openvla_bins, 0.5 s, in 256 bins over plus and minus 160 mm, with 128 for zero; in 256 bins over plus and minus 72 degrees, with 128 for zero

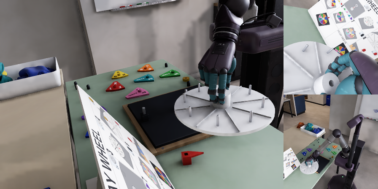R 209 1 603, 12 89 44, -58 42 -70, 34, tips 15 22 124, 24 71 125, 6 71 125, -10 42 56, -22 42 51. Base. Camera 448, -12 -89 -45

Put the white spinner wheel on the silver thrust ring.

93 88 209 129 132 130 52 128 128 128 128 128 128 128 128 128 128 128 128 128 128 128 128 128 128
